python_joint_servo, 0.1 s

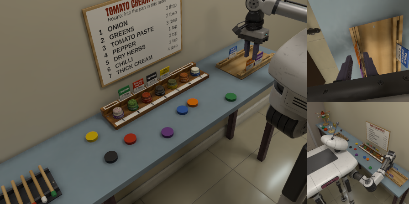R joints 96 107 -73 111 113 -103 108, 565 -262 806, -7 0 -100, 100 1 -7, 27. Torso joints 365. Base. Camera 16 618 1379, 65 -43 -63, -61 -79 -8
arm.servo_j([1.684, 1.860, -1.273, 1.933, 1.975, -1.797, 1.892])
arm.gripper.move(0.027)
torso.move(0.365)
base.move(0.000, 0.000, 0.000)

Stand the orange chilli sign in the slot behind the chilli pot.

arm.servo_j([1.687, 1.834, -1.299, 1.958, 1.946, -1.777, 1.900])
arm.gripper.move(0.000)
